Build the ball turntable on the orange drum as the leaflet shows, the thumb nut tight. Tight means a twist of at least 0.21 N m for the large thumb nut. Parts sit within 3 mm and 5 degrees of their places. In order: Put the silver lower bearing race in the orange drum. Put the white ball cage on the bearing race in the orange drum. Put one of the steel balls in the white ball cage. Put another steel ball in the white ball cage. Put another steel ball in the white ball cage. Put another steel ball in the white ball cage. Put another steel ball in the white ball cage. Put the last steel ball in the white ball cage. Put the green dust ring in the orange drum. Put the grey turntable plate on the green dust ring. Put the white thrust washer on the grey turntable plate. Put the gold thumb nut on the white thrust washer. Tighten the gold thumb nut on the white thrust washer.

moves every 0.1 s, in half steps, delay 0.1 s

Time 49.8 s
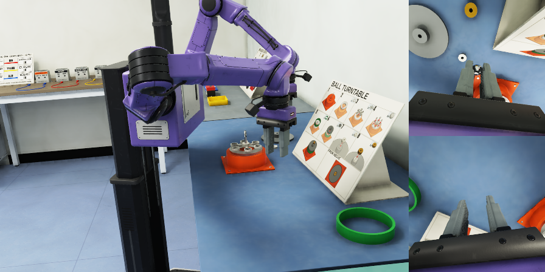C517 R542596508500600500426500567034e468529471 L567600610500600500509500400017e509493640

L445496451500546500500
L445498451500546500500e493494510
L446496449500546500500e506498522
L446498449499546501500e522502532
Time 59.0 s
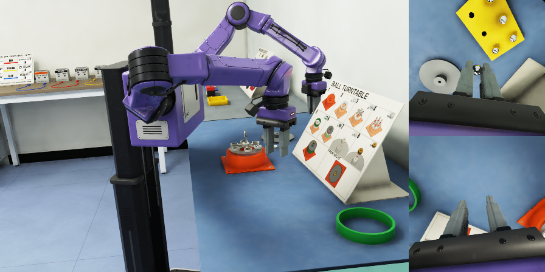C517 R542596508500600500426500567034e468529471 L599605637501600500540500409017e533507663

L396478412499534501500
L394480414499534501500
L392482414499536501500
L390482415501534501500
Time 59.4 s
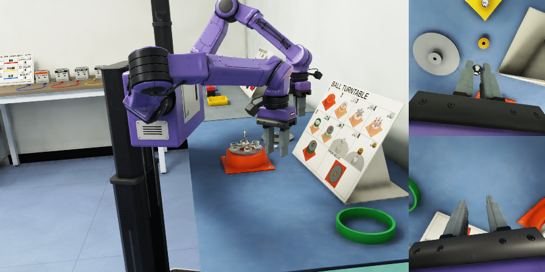C517 R542596508500600500426500567034e468529471 L581601622501600500521500402017e524499660

L390484415501534501500
L389486417500534503500
L390488418499536501500
L389492420499536501500e463482476
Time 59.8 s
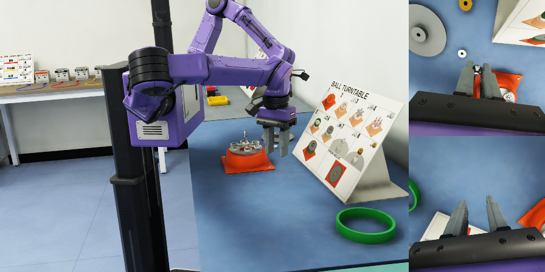C517 R542596508500600500426500567034e468529471 L563598607501600501501501400017e515494656

L388498421499534501500e475488479
L390516427499530501500e504502484
L402534435499526501500e525512482
L431546454
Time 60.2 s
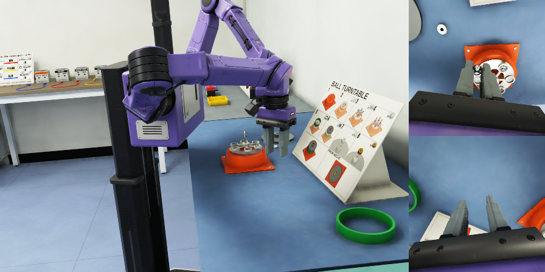C517 R541596508500600500426500567034e468529471 L544599594501600501481501402017e511492652

L461548474499510501500
L484534488
L496518496499502501500
hold
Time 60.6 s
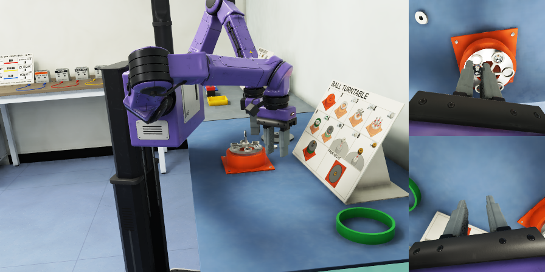C517 R542596508500600500426500567034e468529471 L537606589500600500475500403017e515494647

hold
hold
L499510501
L497520503
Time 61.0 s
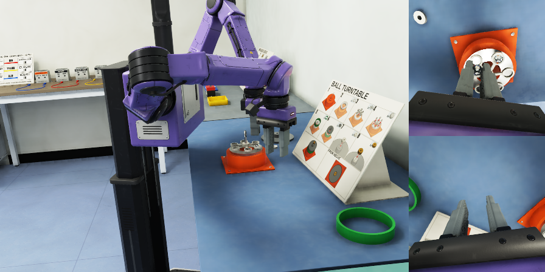C517 R542596509500600500426500567034e468529471 L537606589500600500475500403017e515495647

L497530503
L499530501
L500528500
L500524500
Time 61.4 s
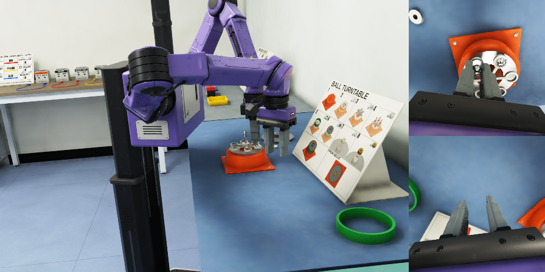C517 R542596508500600500426500567034e468529471 L537611589500600500475500403017e517496645

hold
L500506500499500499515
L500502500500500500509
hold
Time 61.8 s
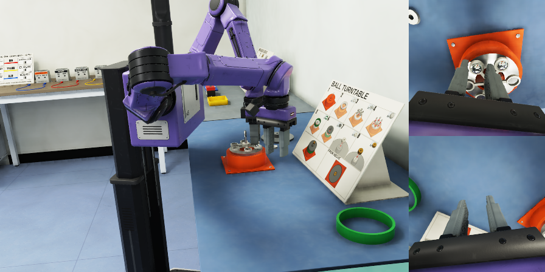C517 R542596508500600500426500567034e468529471 L537614589500600500475500403032e518496643

L500500500500500500500
hold
hold
L499478501
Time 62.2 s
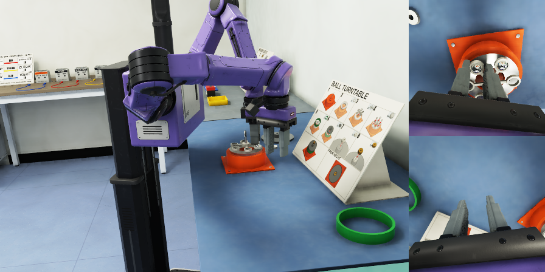C517 R542596508500600500426500567034e468529471 L537614589500600500475500403026e518496643

L502456504
L519432521500496500500
L539424540500494500500
L567438566500488500500
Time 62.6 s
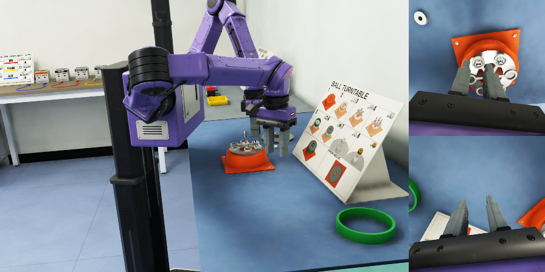C517 R542596508500600500426500567034e468529471 L538606591500600500476500403026e516495647

L586462581500484500500
L600486589501480501500
L609498589501480501505e520514546
L613504585503480500500e528518535
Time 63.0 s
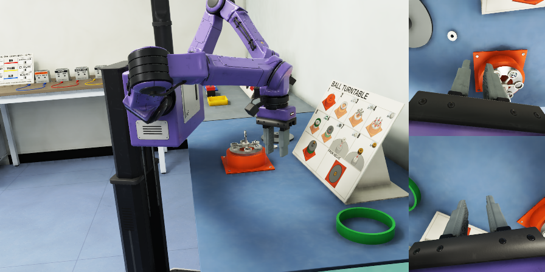C517 R542596509500600500426500567034e467529471 L553599605500600499485499401026e516495661

L614508580501480499500e532522527
L615512576501480499500
L621516573501480499500
L623520567501480499500
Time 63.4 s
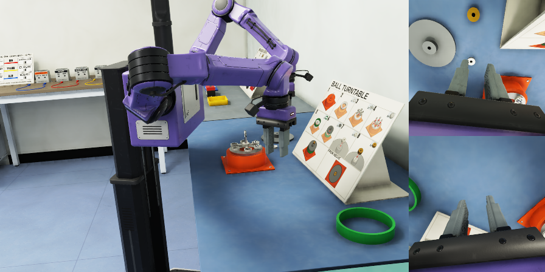C517 R542596508500600500426500567034e467529471 L572600618500600499497499400031e521499668

L626524559501480499500
L627532549501480499500
L627540538501480499500
L614560522501482499500
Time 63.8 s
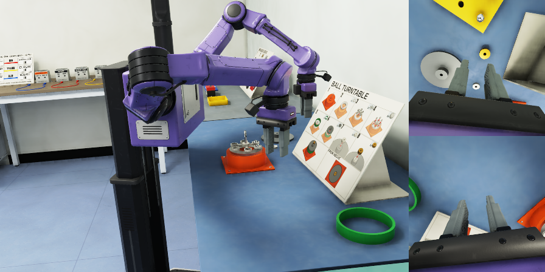C517 R542596509500600500426500567034e467529471 L593605628499600499509499400031e531506669

L595578510501484499500
L561580503500488497500
L533568501
L511540500
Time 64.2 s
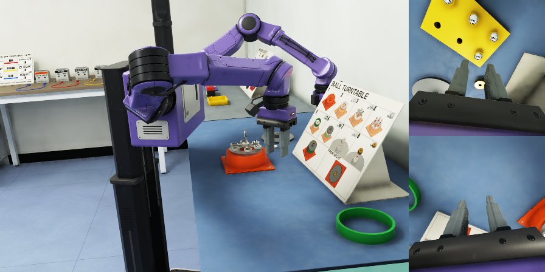C517 R542597508500600500426500567034e467529471 L609617630499600500518500402031e543519664

L501520499
hold
hold
hold
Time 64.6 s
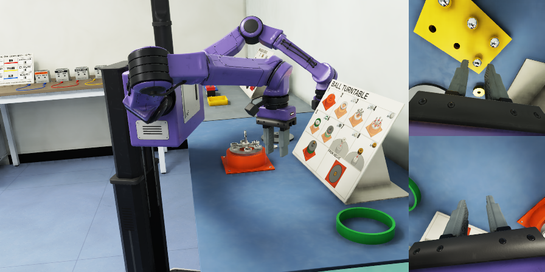C517 R542596509500600500426500567034e468529471 L609621630500600499519499402031e545521663

L503514500
L503528500501500501500
L501538501
L501536501
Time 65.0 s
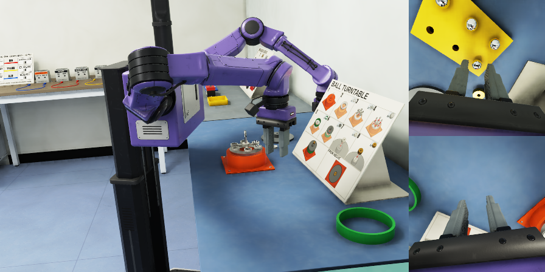C517 R542596509500600500426500567034e468529471 L610623630500600500519500402031e546523662

L500524500
hold
hold
hold
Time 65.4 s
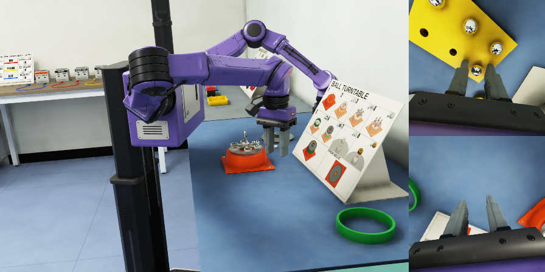C517 R542596509500600500426500567034e468529471 L610627630500600500519500402031e548525661

L500500500501500499470
hold
hold
hold
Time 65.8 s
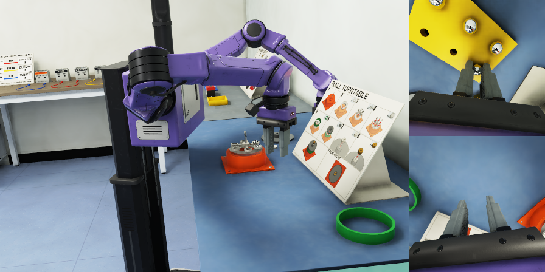C517 R542596508500600500426500567034e468529471 L610627630500600501519501402017e548525661

L500494500
L500480500
L500468500
L499462501
L499470501
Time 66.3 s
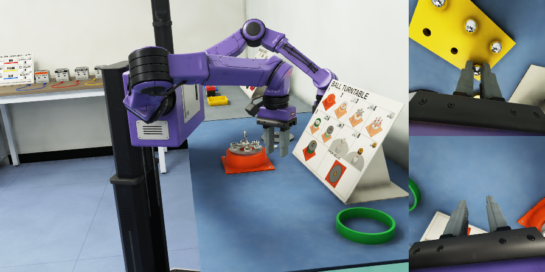C517 R542596509500600500426500567034e468529471 L610625630500600501519501402017e547523661

L499482501
hold
hold
hold
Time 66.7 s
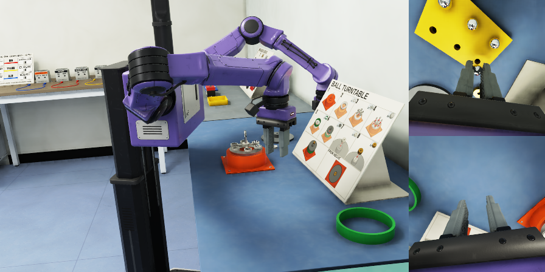C517 R542596509500600500426500567034e468529471 L609621630500600501519501402017e546522662

hold
L494482500500502500500
L484462499500504500500
L455440496500512500500
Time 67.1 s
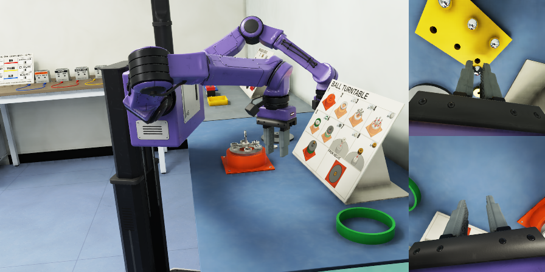C517 R542596509500600500426500567034e468529471 L609620630500600501518501402017e545521662

L423432491499520501500
L396436484499530501500
L382446479499534501500
L375458472500538503500
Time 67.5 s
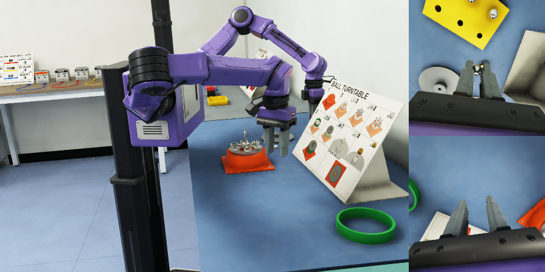C517 R542596508500600500426500567034e468529471 L596609628501600500506500400017e537511667

L373466465500538503500
L373470457500538503500
L374474452500538503500
L374478450501538501500
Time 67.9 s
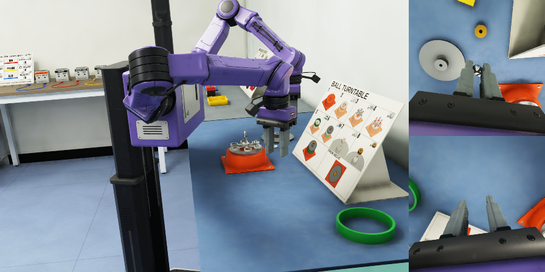C517 R542596509500600500426500567034e468529471 L575602622501600500483500401017e525502671

L375480445501538501500
L377484441499538501500
L378488437499538501500
L381494434499538501500e501500499
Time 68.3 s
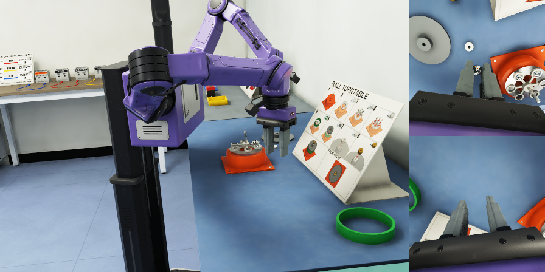C517 R542596508500600500426500567034e468529471 L553599612501600500461500408017e517497671

L385500430500538503500e531516496
L392512428499536501500e548522482
L403526430497530503500
L428540448497520503500
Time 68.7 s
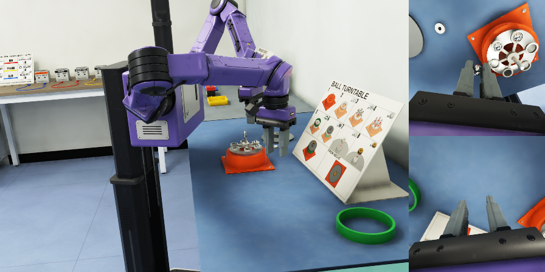C517 R542596509500600500426500567034e468529471 L534600600501600501442501419017e519498670

L457542467
L481532485499504501500
hold
hold
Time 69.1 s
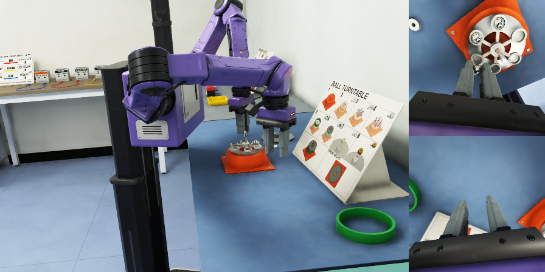C517 R542596508500600500426500567034e468529471 L527606595500600500436500423017e523499661

hold
hold
L500510497
L500520497
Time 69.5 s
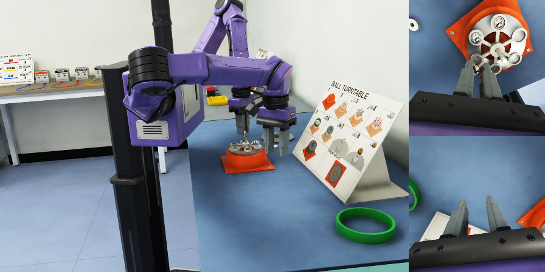C517 R542596508500600500426500567034e468529471 L527606595500600500436500423017e523499660

L501528499501500499500
L501530499
L500528500
L499524499
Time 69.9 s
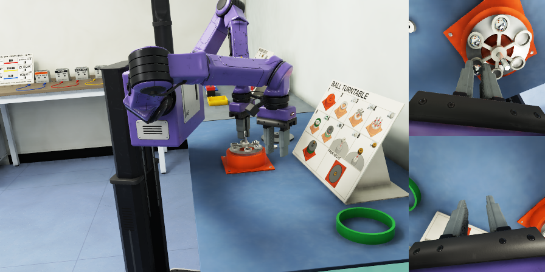C517 R542596509500600500426500567034e468529471 L527611594500600500436500423017e524499657

L500514500
L500506500500500500515
L500502500500500500509
L499500501
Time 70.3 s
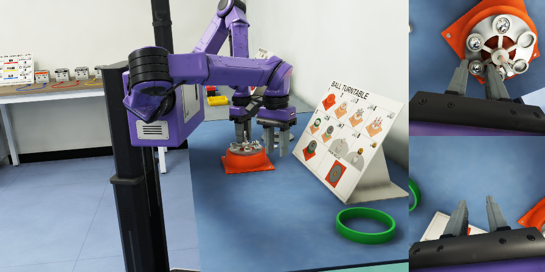C517 R542596508500600500426500567034e468529471 L527614594500600500436500423032e525500654

hold
hold
L500500500500500500504
hold
hold
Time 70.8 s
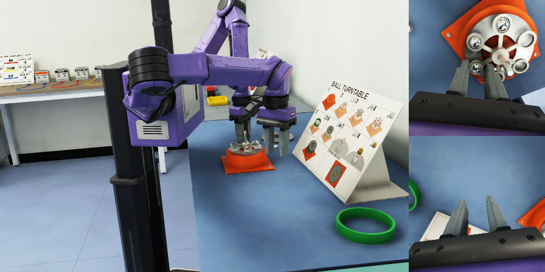C517 R542596508500600500426500567034e468529471 L527614594500600500436500423026e525500654

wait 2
L500478500
L503454503
L517422511500494500500
L535408525500484500500
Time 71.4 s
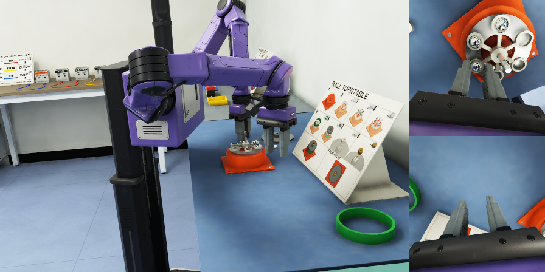C517 R542597508500600500426500567034e468529471 L527611594500600500436500423026e524499656

L558412538499472501500e486508594
L573432548500462500500e501524592
L585454553501456501500e513534579
L591468553501452501500e506526558
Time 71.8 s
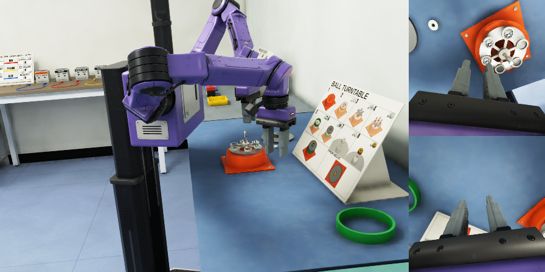C517 R541596508500600500426500567034e468529471 L535596600500600499447500415026e521500672

L592478551501452501500e500516541
L592484551501452499504
L593488550501452499500
L596492550501452499500
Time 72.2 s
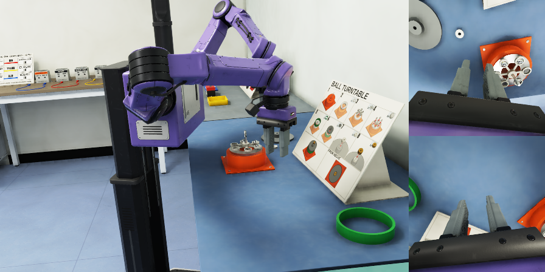C517 R542596509500600500426500567034e467529471 L550591609499600499473499404030e522504681

L598496548501452499500
L598500548501452499500
L596504547501452499500
L597506545501452499500
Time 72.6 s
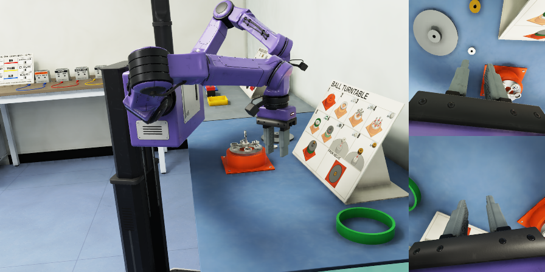C517 R542596509500600500426500567034e467529471 L567590617500600499501499400030e523505682

L597510543501454499500
L599512541501452499500
L599516541501452499500
L599520538501452499504
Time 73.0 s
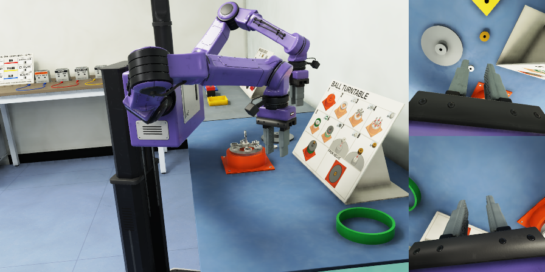C517 R542596509500600500426500567034e467529471 L583591625500600500529500404030e527507680

L597526537501452499500
L597530534501454499500
L596536533500452497500
L594542531500452497500
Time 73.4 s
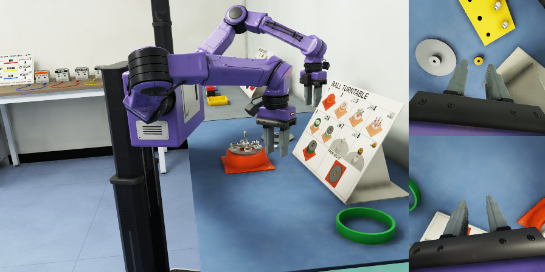C517 R542596509500600500426500567034e467529471 L600595631499600500555500417034e534511674

L590552527500452497500
L584562525501454499500
L574580518501458499503
L563592515501462499500
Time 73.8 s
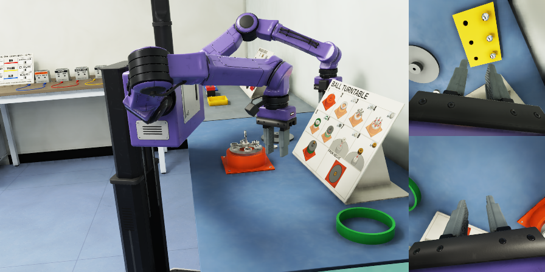C517 R542596509500600500426500567034e467529471 L615603636500600500576500435034e543520668

L543590507500474497494
L524572504500484497500
L508544500
hold
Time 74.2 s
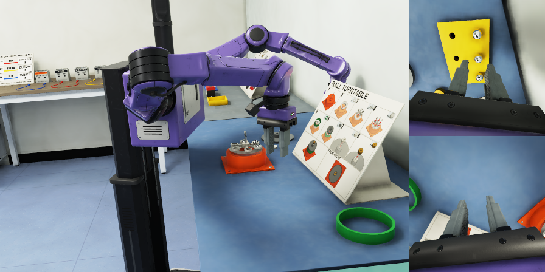C517 R542596509500600500426500567034e467529471 L624618638499600500587501450031e550531663

L500504500
hold
hold
hold
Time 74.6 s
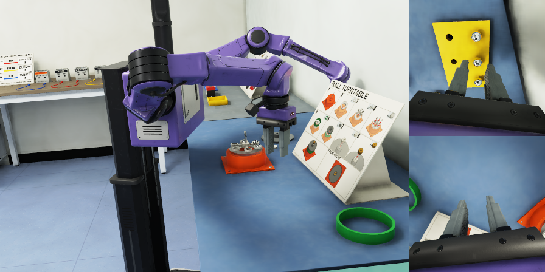C517 R542596508500600500426500567034e468529471 L624620638500600500587500451031e551532662

hold
L500514500
L500528500499500501500
L500540500
L501538501
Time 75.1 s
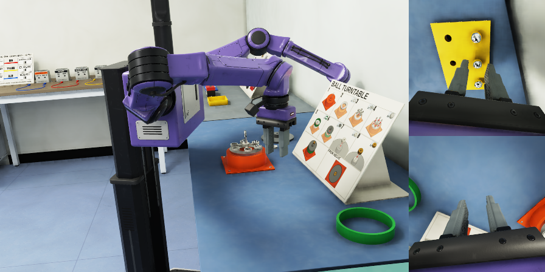C517 R542596508500600500426500567034e468529471 L624623638500600500587500451031e551533662

L500526500
hold
hold
hold
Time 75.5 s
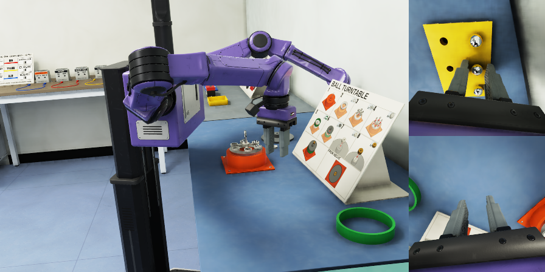C517 R542596509500600500426500567034e468529471 L624627638500600500587500451031e552536662

L501500501500500500469
L501500501
hold
L500500500
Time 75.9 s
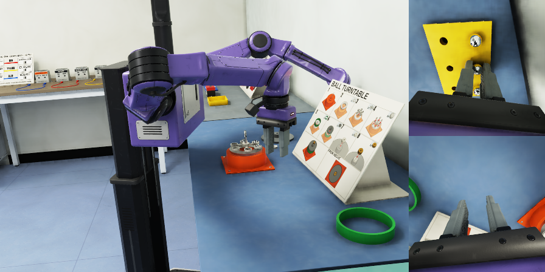C517 R542596508500600500426500567034e468529471 L624627638500600500587500451017e553536662

L500498500
L500486500
L500474500
L500464500
L497466500
L500476500
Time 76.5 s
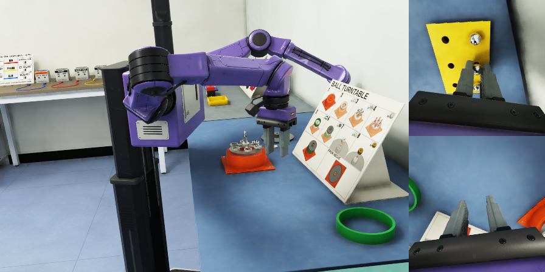C517 R542596509500600500426500567034e468529471 L624624638500600500587500451017e552534662

L500488500
hold
hold
hold
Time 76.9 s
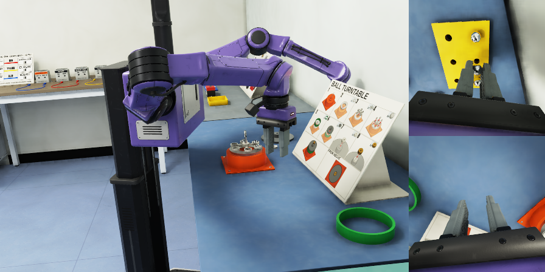C517 R542596509500600500426500567034e468529471 L624621638500600500587500451017e551533662

L493480499
L480460498500504500500
L452438490500512500500
L417430482500520500500e450420541
